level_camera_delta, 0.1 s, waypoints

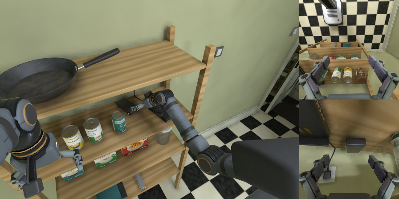R -62 631 703, -58 63 52, -67 0 -75, 106. L -247 437 195, 0 100 0, -89 0 -46, 106. Camera 709, 0 65 76, 100 1 0

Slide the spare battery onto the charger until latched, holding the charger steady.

R460516503501500500500 L500500500
